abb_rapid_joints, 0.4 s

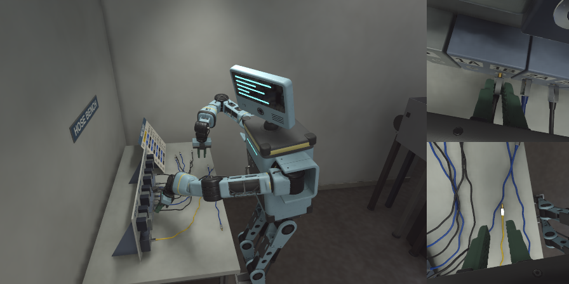R joints 125 67 -117 132 -88 86 -24, 324 -310 228, 0 -10 -100, -100 4 -1, 24. L joints 92 -6 -115 55 -117 54 -103, 604 -45 69, 52 0 -85, -3 -100 -1, 14. Torso joints 508. Base. Camera 480 1045 1085, -15 -86 -49, -99 16 1
T_ROB_R: MoveAbsJ [124.5,66.6,-116.9,132.3,-88.2,85.7,-24.2], vmax, fine, tool0;
T_ROB_R: g_MoveTo 24.5;
T_ROB_L: MoveAbsJ [91.7,-6.4,-115.2,54.7,-116.6,54.3,-102.9], vmax, fine, tool0;
T_ROB_L: g_MoveTo 13.5;
Set_torso [507.8];
Set_base [0.0,0.0,0.0];

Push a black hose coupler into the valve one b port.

T_ROB_R: MoveAbsJ [124.3,66.4,-117.0,132.0,-88.3,85.5,-24.4], vmax, fine, tool0;
T_ROB_L: MoveAbsJ [90.8,-7.5,-115.5,50.3,-117.2,52.8,-104.4], vmax, fine, tool0;
T_ROB_L: g_MoveTo 0.0;
Set_base [0.1,0.0,0.0];
